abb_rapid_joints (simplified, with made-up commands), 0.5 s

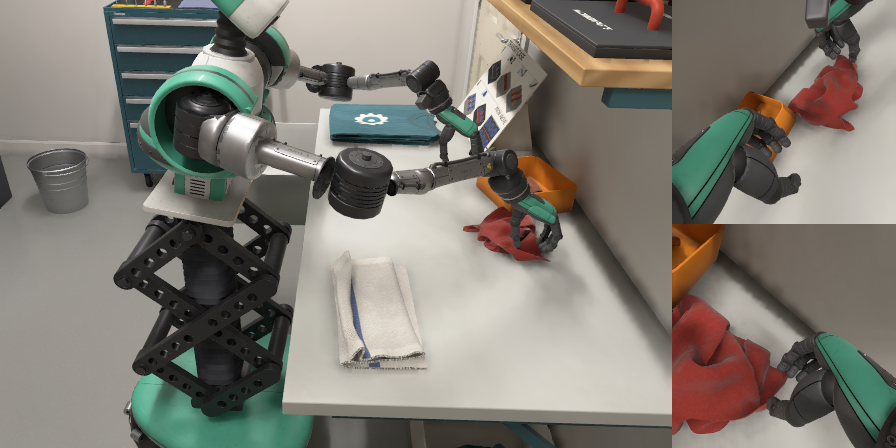R joints 87 21 -87 62 55 -54 46, 701 -77 847, 2 1 -100, 99 10 2, 34, tips 15 22 124, 21 71 125, 4 71 125, -13 72 122, -27 74 109. L joints 65 45 -52 109 48 -79 39, 561 141 928, 0 0 -100, -98 22 -1, 37, tips 15 -21 124, 21 -72 125, 4 -73 126, -13 -73 122, -28 -75 109. Torso joints 219. Base. Camera 340 -1173 1520, -5 86 -51, 100 7 2
T_ROB_R: MoveAbsJ [87.3,21.0,-87.3,62.3,55.2,-54.0,45.6], v10, fine, tool0;
T_ROB_R: g_MoveTo 34.2;
T_ROB_R: Set_thumb [15.2,21.8,124.5];
T_ROB_R: Set_index [20.8,71.0,125.1];
T_ROB_R: Set_middle [3.6,71.1,124.8];
T_ROB_R: Set_ring [-12.5,71.7,121.6];
T_ROB_R: Set_little [-27.3,74.4,108.9];
T_ROB_L: MoveAbsJ [65.0,45.2,-51.9,109.0,47.8,-79.2,38.6], v10, fine, tool0;
T_ROB_L: g_MoveTo 36.5;
T_ROB_L: Set_thumb [14.7,-21.1,124.1];
T_ROB_L: Set_index [20.9,-72.5,125.3];
T_ROB_L: Set_middle [4.0,-72.9,125.9];
T_ROB_L: Set_ring [-12.6,-72.7,121.9];
T_ROB_L: Set_little [-27.6,-74.6,109.0];
Set_torso [219.5];
Set_base [0.0,0.0,0.0];

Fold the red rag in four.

T_ROB_R: MoveAbsJ [83.8,19.7,-87.7,59.0,53.2,-49.5,44.8], v80, fine, tool0;
T_ROB_R: g_MoveTo 34.0;
T_ROB_R: Set_thumb [15.1,21.9,124.5];
T_ROB_R: Set_index [20.8,70.9,125.1];
T_ROB_R: Set_middle [3.6,70.9,124.8];
T_ROB_R: Set_ring [-12.5,71.6,121.7];
T_ROB_R: Set_little [-27.4,74.7,109.1];
T_ROB_L: MoveAbsJ [65.0,45.1,-52.0,108.6,47.8,-79.1,38.4], v10, fine, tool0;
T_ROB_L: g_MoveTo 36.1;
T_ROB_L: Set_thumb [14.0,-21.1,124.4];
T_ROB_L: Set_index [21.6,-72.8,125.1];
T_ROB_L: Set_middle [3.4,-73.1,125.9];
T_ROB_L: Set_ring [-12.6,-72.1,122.2];
T_ROB_L: Set_little [-27.7,-74.7,108.7];
